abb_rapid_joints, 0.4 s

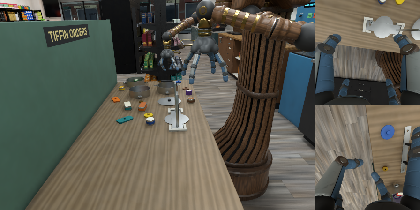R joints 75 93 -110 122 81 -71 12, 529 -405 107, 0 0 -100, 82 57 1, 43, tips 0 -31 179, 146 0 158, 0 31 179, -146 0 158. L joints 106 79 -78 133 90 -106 169, 377 538 277, 0 0 -100, 79 -61 0, 195, tips 0 110 179, 110 0 179, 0 -110 179, -110 0 179. Torso joints 345. Base. Camera 564 1531 537, 4 -93 -38, -100 -2 -5
T_ROB_R: MoveAbsJ [75.3,92.7,-110.4,121.6,81.3,-70.8,12.4], vmax, fine, tool0;
T_ROB_R: g_MoveTo 42.6;
T_ROB_R: Set_thumb [0.0,-31.0,178.9];
T_ROB_R: Set_index [145.7,0.0,157.7];
T_ROB_R: Set_middle [0.2,31.2,179.0];
T_ROB_R: Set_ring [-145.7,0.0,157.7];
T_ROB_L: MoveAbsJ [105.5,79.0,-77.9,133.0,90.0,-106.3,168.9], vmax, fine, tool0;
T_ROB_L: g_MoveTo 195.4;
T_ROB_L: Set_thumb [0.0,109.7,178.8];
T_ROB_L: Set_index [109.8,0.0,178.8];
T_ROB_L: Set_middle [0.0,-109.8,178.8];
T_ROB_L: Set_ring [-109.8,0.0,178.8];
Set_torso [344.7];
Set_base [0.0,0.0,0.0];

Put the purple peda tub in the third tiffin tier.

T_ROB_R: MoveAbsJ [66.2,91.6,-111.5,130.7,77.3,-72.7,14.3], vmax, fine, tool0;
T_ROB_R: Set_thumb [0.0,-30.4,179.1];
T_ROB_R: Set_index [145.8,0.0,157.7];
T_ROB_R: Set_middle [0.2,31.6,179.2];
T_ROB_R: Set_ring [-145.6,0.0,158.1];
T_ROB_L: MoveAbsJ [105.6,78.8,-78.2,133.0,89.8,-106.2,168.9], vmax, fine, tool0;
Set_torso [347.1];
Set_base [0.0,-0.1,0.0];
